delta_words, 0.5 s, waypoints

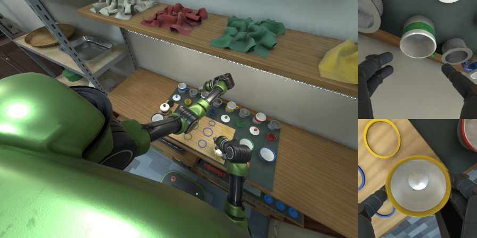R 247 713 211, 15 99 7, 41 0 -91, 72, tips 0 -44 145, 12 45 147, -12 44 147. L 211 672 651, 4 87 50, -100 0 9, 76, tips 0 47 146, 12 -45 147, -12 -45 147. Base. Camera 1630, 0 86 51, 100 0 0

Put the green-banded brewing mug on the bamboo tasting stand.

R left 1 down 11 away 1 tipright 1 close 15t500513498i500487499m500488499 L down 32 cw 9 close 8t500498500i500502500m500502500 B500500500
